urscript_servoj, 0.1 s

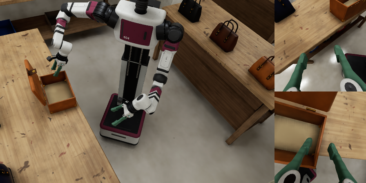R joints -34 67 111 -150 55 76, 229 -489 117, 30 -37 -88, -78 -63 0, 49. L joints 19 0 78 -138 77 -66, 471 0 155, 24 -66 -71, -94 -35 0, 80. Torso joints 853. Camera 1117 141 1233, -63 -4 -78, -22 97 13
servoj([-0.6009, 1.1609, 1.9295, -2.6214, 0.9681, 1.3199]) # right
rq_move(131) # right
servoj([0.3356, 0.0011, 1.3654, -2.4131, 1.3435, -1.1562]) # left
rq_move(50) # left
set_torso([0.853])

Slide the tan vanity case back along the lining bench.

servoj([-0.6921, 1.3545, 2.1154, -2.6074, 1.0087, 1.5554]) # right
rq_move(76) # right
servoj([0.3366, 0.0016, 1.3640, -2.4128, 1.3432, -1.1562]) # left
